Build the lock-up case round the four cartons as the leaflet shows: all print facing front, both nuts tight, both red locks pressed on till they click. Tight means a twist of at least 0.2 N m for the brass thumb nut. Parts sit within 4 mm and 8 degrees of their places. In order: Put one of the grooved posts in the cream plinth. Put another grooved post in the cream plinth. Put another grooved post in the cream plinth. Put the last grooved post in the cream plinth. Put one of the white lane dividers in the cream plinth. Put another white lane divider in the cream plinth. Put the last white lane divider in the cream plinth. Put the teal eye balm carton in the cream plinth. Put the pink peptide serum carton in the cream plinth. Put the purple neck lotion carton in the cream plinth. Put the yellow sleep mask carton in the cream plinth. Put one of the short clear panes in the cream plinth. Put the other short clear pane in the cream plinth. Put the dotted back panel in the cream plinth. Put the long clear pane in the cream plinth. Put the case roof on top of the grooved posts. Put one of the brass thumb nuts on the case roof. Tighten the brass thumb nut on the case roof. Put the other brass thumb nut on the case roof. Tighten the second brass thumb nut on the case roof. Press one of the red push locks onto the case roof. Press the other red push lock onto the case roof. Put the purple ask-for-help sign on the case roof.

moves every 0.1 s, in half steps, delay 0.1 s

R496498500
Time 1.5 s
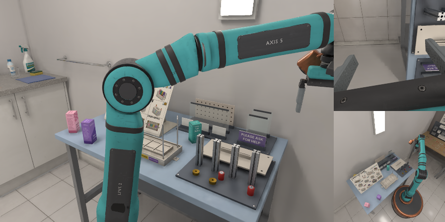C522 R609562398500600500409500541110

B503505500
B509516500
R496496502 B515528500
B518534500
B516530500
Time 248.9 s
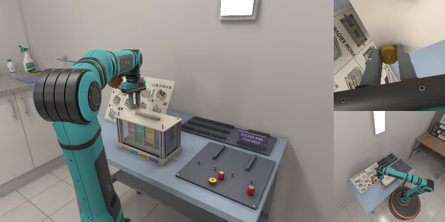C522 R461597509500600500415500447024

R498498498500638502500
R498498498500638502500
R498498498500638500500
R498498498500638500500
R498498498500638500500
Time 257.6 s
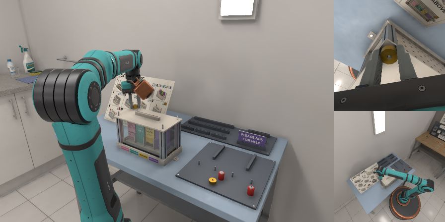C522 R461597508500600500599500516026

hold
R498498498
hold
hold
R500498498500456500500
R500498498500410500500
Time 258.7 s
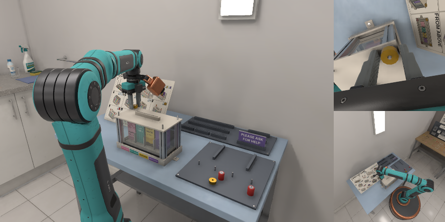C522 R461597509499600500550501586034

R498498498502362498500
R498498496502362498500
R500498496502362500500
R500498498500362500500
R500498498500362500500
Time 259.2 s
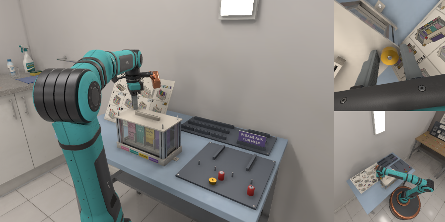C522 R461597508500600500454500589034

R500498498500362500500
R500498498502362502500
R500498498502362502500
R500498498502362502500
R500498498500362500500
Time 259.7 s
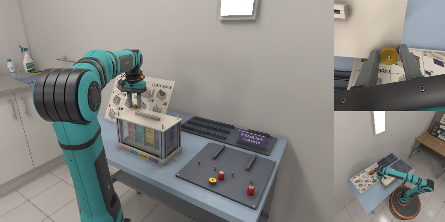C522 R461597508500600500402500518034

R500498498500362500500
R500498498500362500500
R500498498500362500500
R500498498500362500500
R498498498500364500500
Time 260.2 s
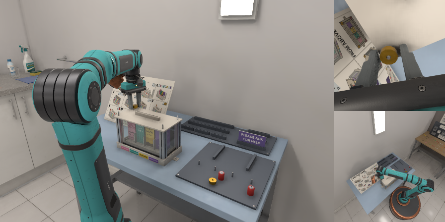C522 R461597508500600500440500420034

R498498498500364500500
R500498498500362500500
R500498498500362500500
R500498498498362500500
R500498498498364500500
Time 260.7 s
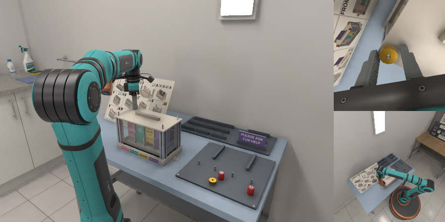C522 R461597508500600501525501403034

R500498500500394500500
R500498500500438500466
hold
hold
hold
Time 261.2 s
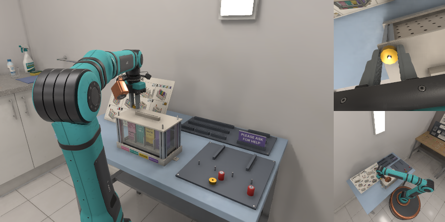C522 R461597508499600500580501440024

hold
R498498498500532500500
R498498498500576500500
R498498498500614500500
R498498498498632500500
